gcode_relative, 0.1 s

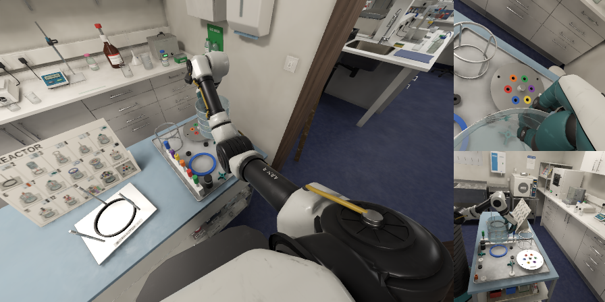R 642 -199 274, -17 1 -99, 97 20 -16, 0, tips 16 38 124, 21 51 126, 5 50 125, -12 45 120, -27 49 109. Base. Head -25 50. Camera 64 -36 688, 58 -27 -77, -42 -91 0

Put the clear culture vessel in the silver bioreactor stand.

M100 (base) 0.0 -0.5 0.2
